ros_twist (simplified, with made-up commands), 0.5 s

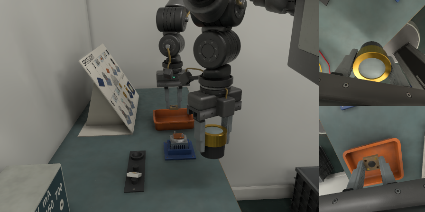R 466 -254 89, -1 0 -100, 99 14 -1, 29. L 354 78 125, 0 -1 -100, -82 -58 0, 59. Base. Camera 400 617 414, 12 -93 -35, -99 -12 -3

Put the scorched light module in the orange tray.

right_twist: {linear: {x: 0.008, y: -0.059, z: -0.044}, angular: {x: 0.00, y: 0.00, z: 0.00}}
right_gripper: {position: 0.000}
left_twist: {linear: {x: 0.000, y: 0.000, z: 0.000}, angular: {x: 0.00, y: 0.00, z: 0.00}}
left_gripper: {position: 0.049}
cmd_vel: {linear: {x: 0.000, y: 0.000}, angular: {z: 0.000}}
